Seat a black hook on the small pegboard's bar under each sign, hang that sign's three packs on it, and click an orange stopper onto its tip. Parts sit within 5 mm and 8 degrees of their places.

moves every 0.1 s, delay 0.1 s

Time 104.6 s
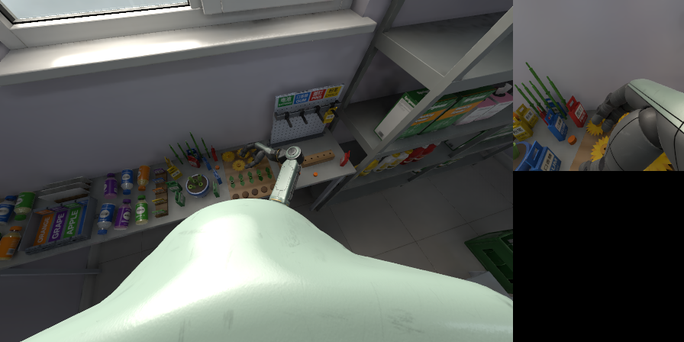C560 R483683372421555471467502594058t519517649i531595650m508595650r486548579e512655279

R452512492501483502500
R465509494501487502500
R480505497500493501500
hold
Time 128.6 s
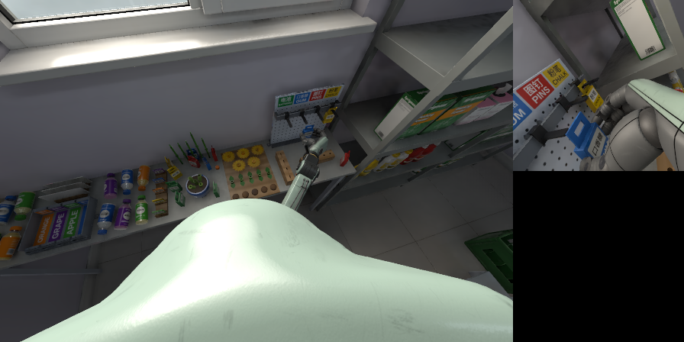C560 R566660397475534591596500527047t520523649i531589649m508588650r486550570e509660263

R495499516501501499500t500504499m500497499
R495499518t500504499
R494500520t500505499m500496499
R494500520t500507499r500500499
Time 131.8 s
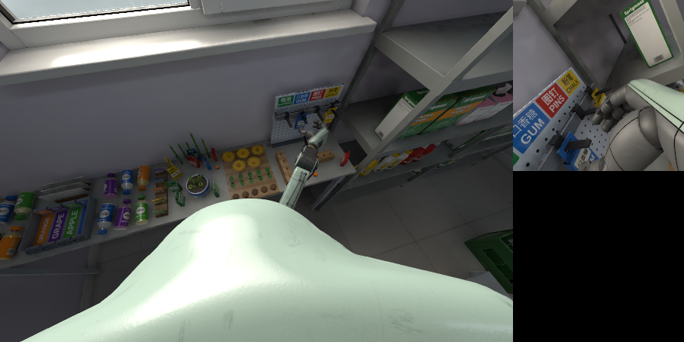C560 R564649399476534591596497527059t520517649i531595650m508595650r486549580e509659265

R466496481502481492500
R460502484502479490500
R457505485502478490500
R453507486502477490500
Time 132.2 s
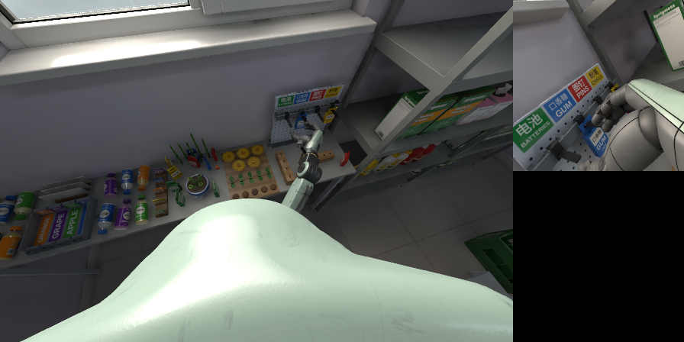C560 R549646389458536583585485550059t520517649i531595650m508595650r486549580e506661256

R449508485503474489500
R446508485503473489500
R445508484503472488500
R444508484502472488500
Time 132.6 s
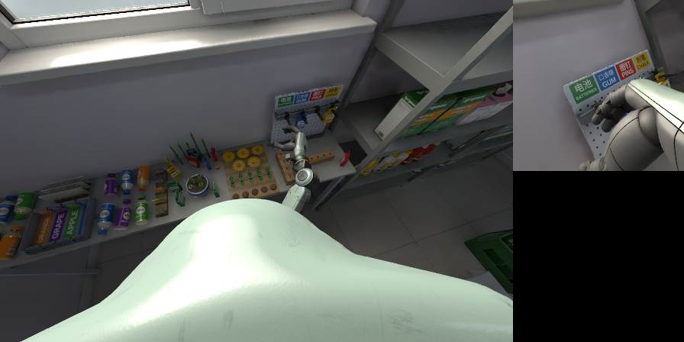C560 R526650382437542565559471576059t520517649i531595650m508595650r486549580e503661252

R444508485502472488500
R443508485502472488500
R443508485502472488500
R442508485502472488500
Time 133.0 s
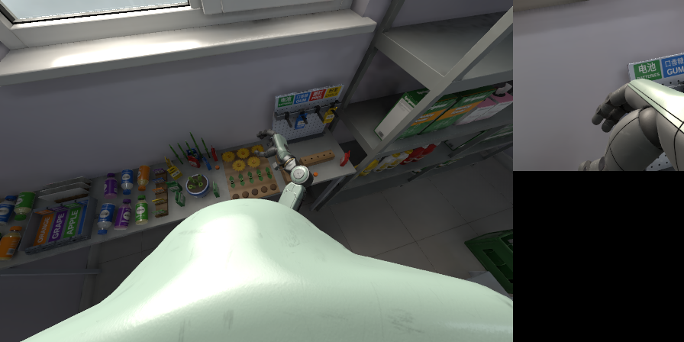C560 R501653374425554538517460590059t520517649i531595650m508595650r486549580e503661253

R442508485502472489500
R441509486502472489500
R441510487502473488500
R441512488502473488500
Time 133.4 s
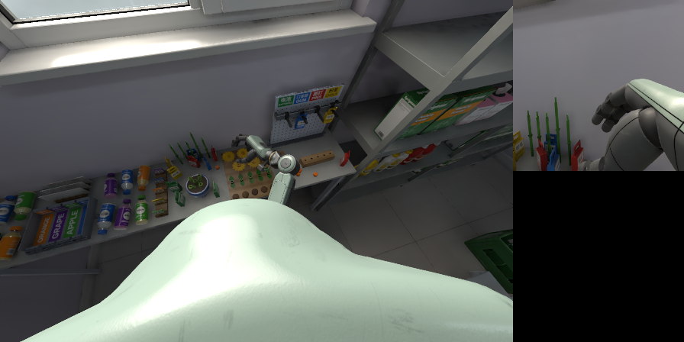C560 R479657367425565513478458588059t520517649i531595650m508595650r486549580e503661259

R440514489502473488500
R439515490502473488500
R439516491502473488500
R439517492503473488500
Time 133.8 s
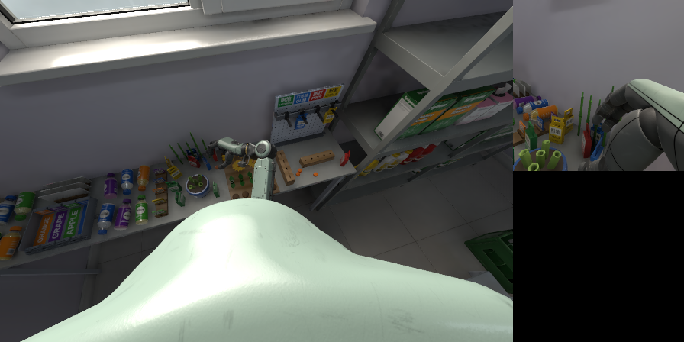C560 R450664360442580484434465566059t520517649i531595650m508595650r486549580e500658271

R439517492503473488500
R438517491502473488500
R438518490502473487500
R440517490503475488500
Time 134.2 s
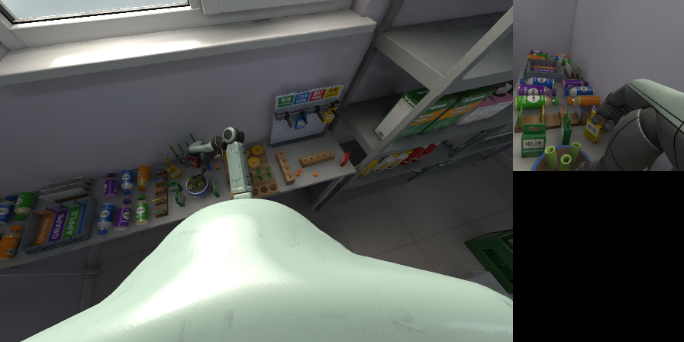C560 R425672355468589468408478531059t520517649i531595650m508595650r486549580e490652287

R445515491503477490500
R450514492503479491500
R458512493502483492500
R467509494502486493500
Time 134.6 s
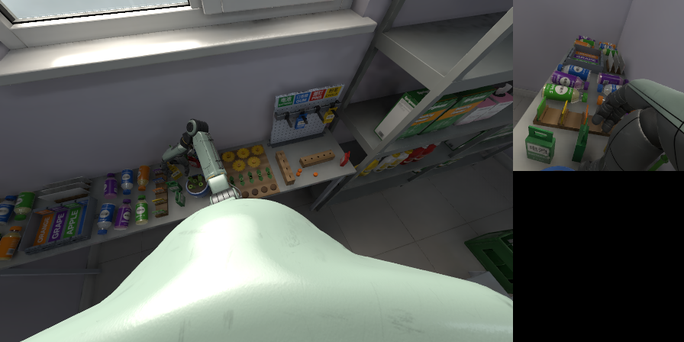C560 R405679352493593464400492499059t520517649i531595650m508595650r486549580e472641301

R480505496502492496500
R492501498
R500500499500500501500
hold
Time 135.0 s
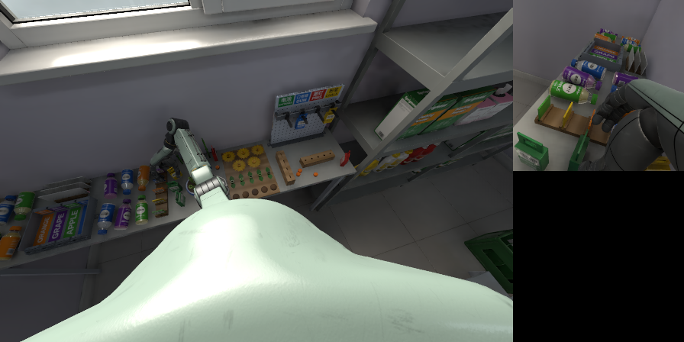C560 R394682349507594466402501482059t520517649i531595650m508595650r486549580e463634305

hold
hold
hold
R499504499t499498500i500502500m500503500
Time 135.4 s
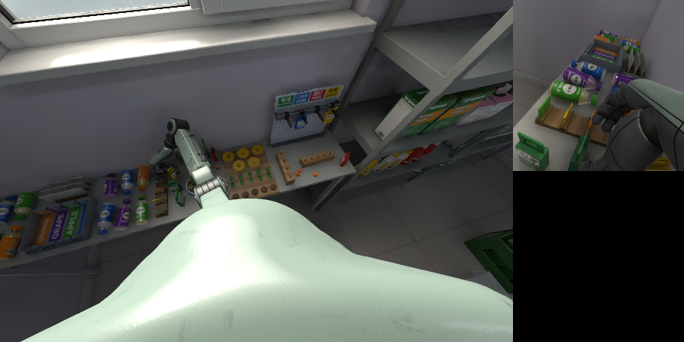C560 R394682349506594466402500482059t520517649i531595650m508595650r486549580e463634305

R499509497500499500500t499497500i500503500
R499515495500498500500
R499519493501498500500
R500519493
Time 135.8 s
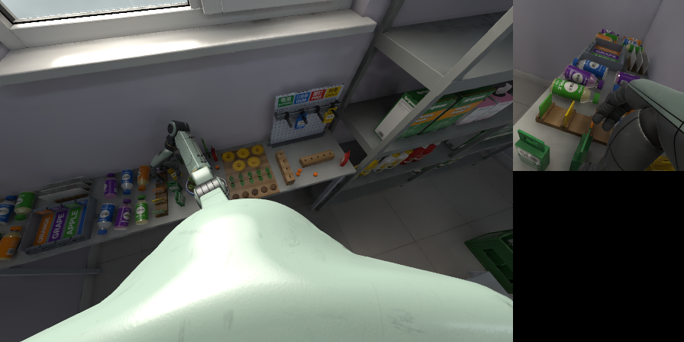C560 R393685349507594466402500481063t519515649i531597650m508597650r486549580e462634305

R500517494
R501512495500500500500
R501508497
R500504499
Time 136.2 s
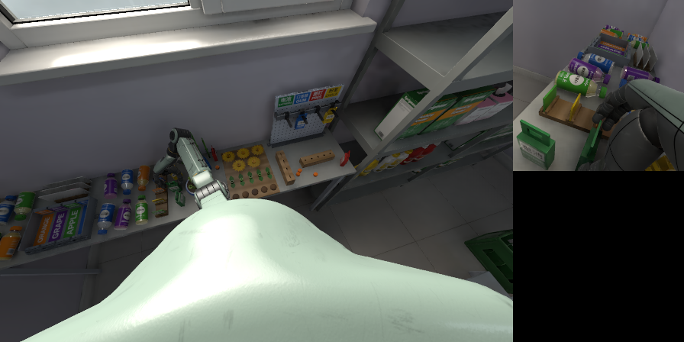C560 R393694346507594467402500479064t519514649i531598650m508597650r486549580e463636303

hold
hold
hold
Rt500504500i500496500m500496500
Rt500506500i500495500m500494500
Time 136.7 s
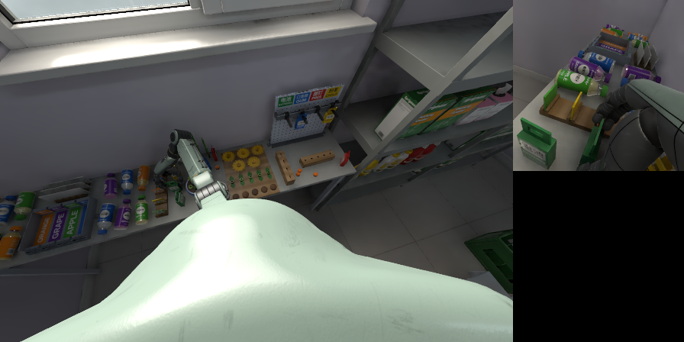C560 R393695345507594467402500479064t519515649i531597650m508597650r486549580e463636303

Ri500495500
Rt500505500i500495500m500494500
Rt500504500i500495500
Rt500502499i500499499m500498499
